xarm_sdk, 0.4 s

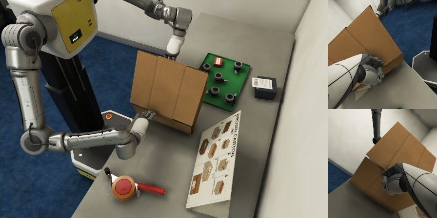R 484 -125 935, -1 52 -85, -2 85 52, 22, tips 25 79 110, 26 118 132, 4 117 137, -13 119 129. L 478 199 1082, -1 10 -100, -2 100 10, 23, tips 25 -79 111, 34 -119 132, 10 -118 136, -13 -121 129. Base. Camera 871 -700 1992, -26 54 -80, 90 43 -1
right.set_servo_cartesian([484.3, -124.5, 934.8, 148.7, -0.1, -178.6])
right.set_gripper_position(178)
right.move_thumb(25.5, 79.5, 110.1)
right.move_index(26.2, 118.0, 132.4)
right.move_middle(3.8, 116.9, 136.9)
right.move_ring(-13.2, 118.6, 129.4)
left.set_servo_cartesian([478.1, 199.3, 1081.9, 174.5, -0.2, -178.7])
left.set_gripper_position(191)
left.move_thumb(25.3, -78.9, 111.1)
left.move_index(34.0, -118.6, 132.1)
left.move_middle(9.9, -118.1, 135.7)
left.move_ring(-12.5, -121.2, 129.1)
base.move(0.0, 0.0, 0.0)

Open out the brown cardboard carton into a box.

right.set_servo_cartesian([484.4, -121.9, 933.3, 146.9, -0.2, -178.8])
right.set_gripper_position(232)
right.move_thumb(25.5, 79.5, 111.1)
right.move_index(26.5, 125.9, 128.9)
right.move_middle(3.8, 121.9, 136.0)
right.move_ring(-13.0, 119.2, 129.6)
left.set_servo_cartesian([478.8, 195.5, 1086.1, 172.7, -0.1, -178.9])
left.set_gripper_position(279)
left.move_thumb(25.3, -79.7, 110.3)
left.move_index(18.1, -133.8, 123.8)
left.move_middle(3.3, -128.7, 132.1)
left.move_ring(-12.4, -121.3, 129.0)
base.move(0.0, 0.1, 0.0)
